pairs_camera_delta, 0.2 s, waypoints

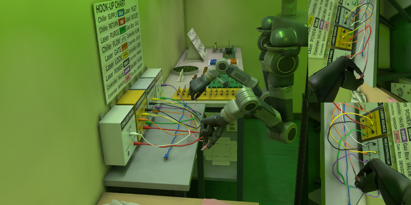R 222 -26 1807, -18 65 74, -88 22 -41, 2, tips 14 34 125, 16 58 126, 7 45 63, -10 43 56, -22 42 51. L 208 162 1275, -33 94 4, 56 23 -79, 0, tips 12 -36 124, 16 -57 126, 7 -45 63, -10 -43 56, -22 -42 51. Base. Camera 730, -8 -94 -34

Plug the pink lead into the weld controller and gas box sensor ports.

R: position x=+23 y=-38 z=+23 rotation rx=-3.7 ry=-18.5 rz=-8.8 grip=-2 thumb thumb_x=+1 thumb_y=+18 thumb_z=-6 index index_x=+3 index_y=-20 index_z=-8 middle middle_x=+0 middle_y=+0 middle_z=+0 ring ring_x=+0 ring_y=+0 ring_z=+0 little little_x=+0 little_y=+0 little_z=+0 | L: position x=+49 y=-71 z=+89 rotation rx=+3.4 ry=+20.5 rz=+4.0 grip=-1 thumb thumb_x=+7 thumb_y=-25 thumb_z=-10 index index_x=+5 index_y=+27 index_z=-12 ring ring_x=+0 ring_y=+0 ring_z=+0 little little_x=+1 little_y=+1 little_z=+1 | base forward=+1 left=+0 turn_left=+0.1
